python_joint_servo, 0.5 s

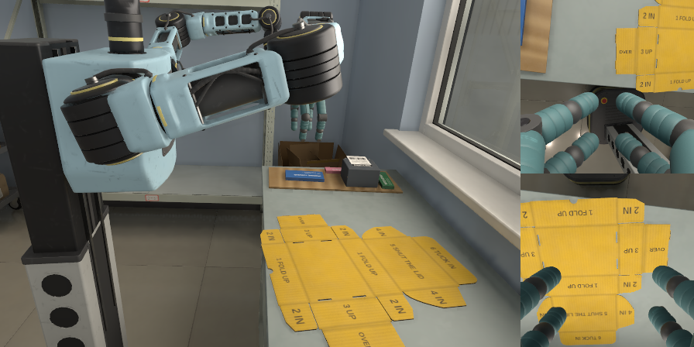R joints 106 4 -86 80 105 -98 -12, 425 61 1114, 0 0 -100, 0 100 0, 69, tips 19 -43 131, 19 43 131, -19 43 131, -19 -43 131. L joints 5 112 6 104 -52 84 -73, 416 375 1145, 12 -28 -95, 1 -96 29, 13, tips 19 14 131, 19 -15 131, -19 -15 131, -19 15 131. Torso joints 720. Base. Camera 208 -713 1331, 13 91 -38, 99 -13 3
right.servo_j([1.857, 0.073, -1.500, 1.405, 1.839, -1.705, -0.210])
right.gripper.move(0.069)
right.move_thumb(0.019, -0.043, 0.131)
right.move_index(0.019, 0.043, 0.131)
right.move_middle(-0.019, 0.043, 0.131)
right.move_ring(-0.019, -0.043, 0.131)
left.servo_j([0.094, 1.954, 0.106, 1.811, -0.906, 1.472, -1.277])
left.gripper.move(0.013)
left.move_thumb(0.019, 0.014, 0.131)
left.move_index(0.019, -0.015, 0.131)
left.move_middle(-0.019, -0.015, 0.131)
left.move_ring(-0.019, 0.015, 0.131)
torso.move(0.720)
base.move(0.000, 0.000, 0.000)

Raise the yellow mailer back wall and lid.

right.servo_j([1.856, 0.074, -1.501, 1.407, 1.838, -1.704, -0.210])
right.gripper.move(0.070)
left.servo_j([0.174, 1.495, -0.187, 1.830, -0.546, 0.663, -1.295])
